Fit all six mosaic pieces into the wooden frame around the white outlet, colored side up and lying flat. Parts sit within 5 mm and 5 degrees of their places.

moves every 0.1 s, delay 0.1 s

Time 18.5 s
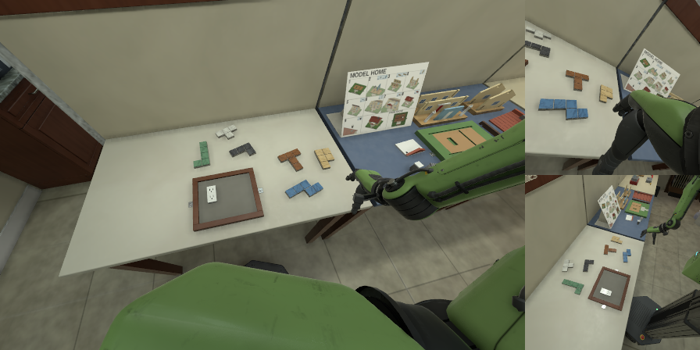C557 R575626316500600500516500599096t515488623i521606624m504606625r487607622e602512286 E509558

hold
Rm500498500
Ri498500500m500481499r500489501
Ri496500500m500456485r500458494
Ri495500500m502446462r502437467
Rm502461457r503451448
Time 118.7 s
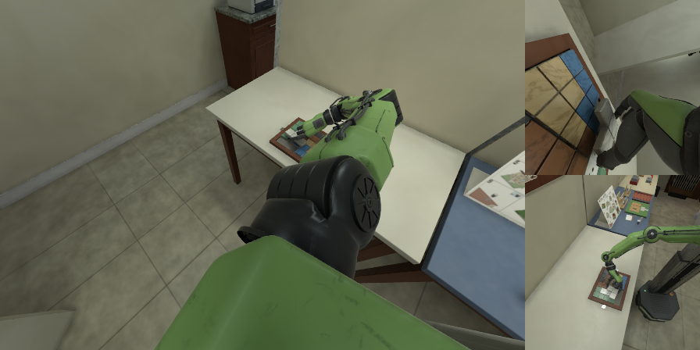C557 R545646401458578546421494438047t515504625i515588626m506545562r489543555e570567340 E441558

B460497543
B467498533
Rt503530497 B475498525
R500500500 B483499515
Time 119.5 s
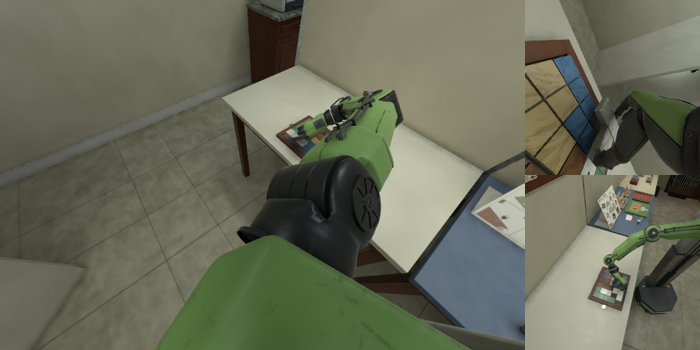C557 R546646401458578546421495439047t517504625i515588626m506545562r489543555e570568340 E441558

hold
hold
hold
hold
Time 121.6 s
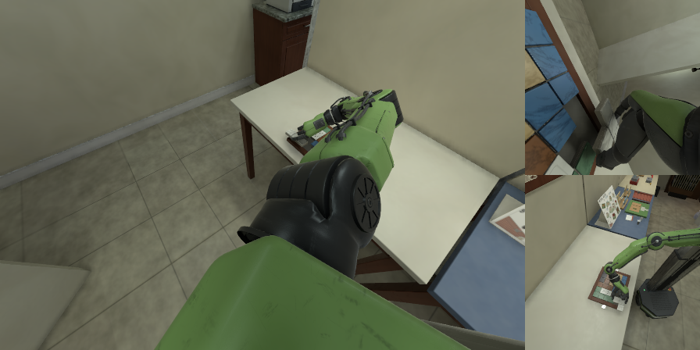C557 R546647401458578546421495439047t516504625i515588626m506545562r489543555e571568339 E441558

hold
hold
R504498499500500501500 B500500500
R511496497
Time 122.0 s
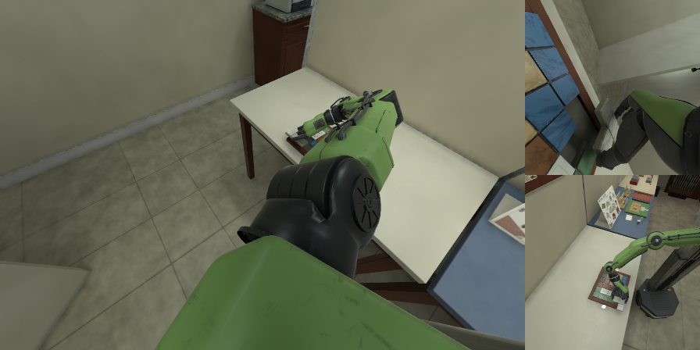C557 R546646401458578546421494439047t516504625i515588626m506545562r489543555e570568339 E441558

R517495496500501502500
R519494495500501502500
R519496494500501502500
R517500494501501501500
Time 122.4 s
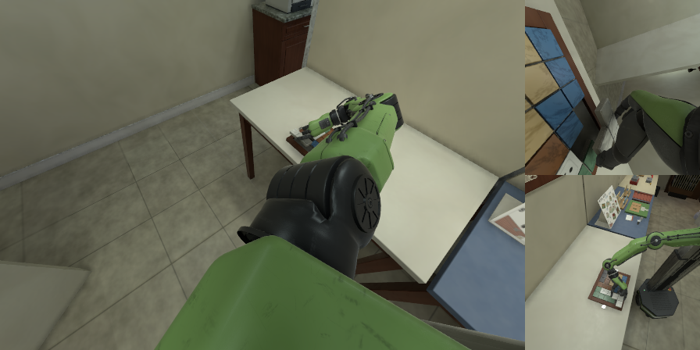C557 R551645400457577547421492439047t516504625i516588626m506545562r489543555e571569338 E441558

R510507495503501499500
R503511497503500498500
R499511499503500497500
R499508500502500497500
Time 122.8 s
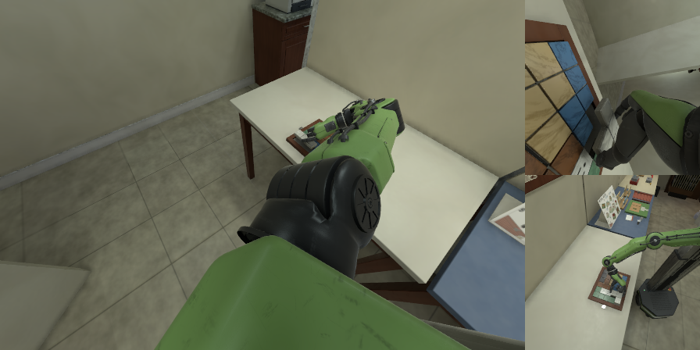C557 R556648398458576550420495440047t516504625i516588626m506545562r489543555e572571336 E441558

R500505500
R500503499501500499500
hold
hold
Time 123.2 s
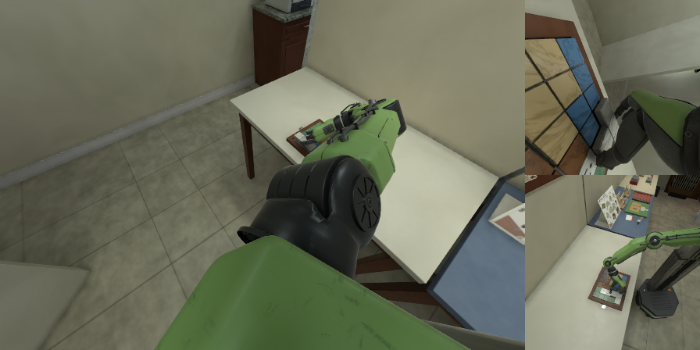C557 R556650398460576551420498440047t516504625i516588626m506545562r489543555e573571336 E441558

hold
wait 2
R499500500500500499500
R499502500501500499500
R499503500501500499500
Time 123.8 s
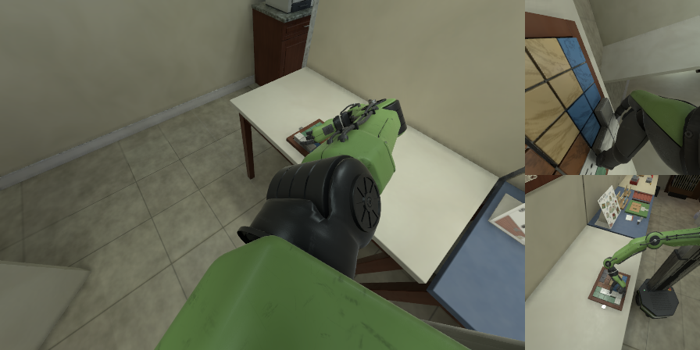C557 R556650398460576551420499439047t516504625i515588626m506545562r489543555e573571336 E441558

Rt499530497
R500501499t499523498i501478498
Rt500508500i500492500
Rt501499500i500501500
